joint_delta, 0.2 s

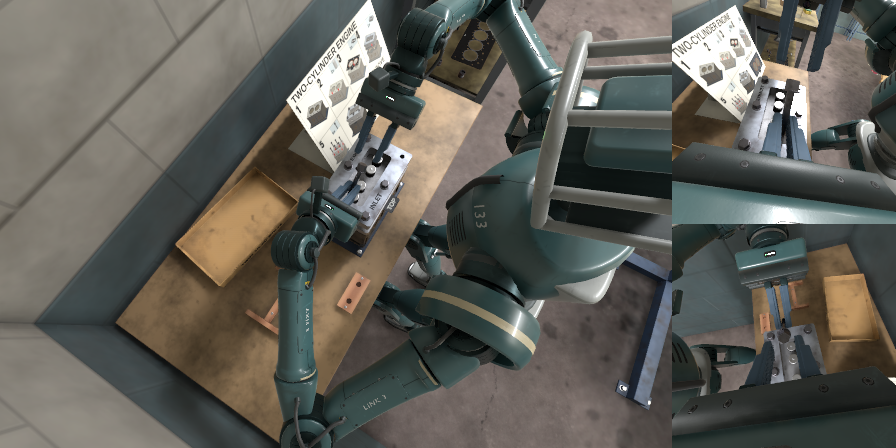R joints 104 37 -74 116 -65 64 -8, 350 24 351, 1 67 -74, 100 2 3, 30. L joints 59 62 -44 127 -59 61 -33, 350 87 294, -1 -87 -49, -100 1 0, 8. Torso joints 353. Base. Camera 230 339 898, 17 -27 -95, -86 -52 -1

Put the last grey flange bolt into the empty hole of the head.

R483488514496485514379500 L500500500500501500500492 B500500500
